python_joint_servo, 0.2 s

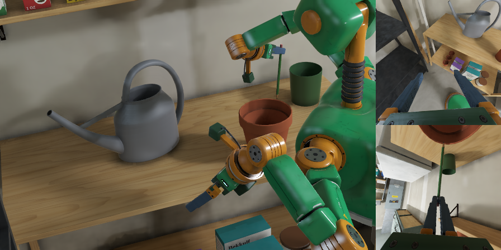R joints 130 30 -144 85 -99 112 -48, 374 -399 328, -15 -89 -42, 99 -17 2, 7. L joints 96 124 -46 144 -61 78 20, 267 271 327, 66 -15 -73, -15 -99 7, 80. Torso joints 881. Camera -239 1122 1110, 45 -72 -53, -87 -48 -9
right.servo_j([2.265, 0.516, -2.512, 1.490, -1.719, 1.953, -0.844])
right.gripper.move(0.007)
left.servo_j([1.681, 2.169, -0.807, 2.509, -1.057, 1.365, 0.355])
left.gripper.move(0.080)
torso.move(0.881)

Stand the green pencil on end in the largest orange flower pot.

right.servo_j([2.180, 0.515, -2.513, 1.509, -1.727, 1.919, -0.753])
right.gripper.move(0.000)
left.servo_j([1.679, 2.166, -0.807, 2.508, -1.059, 1.364, 0.357])
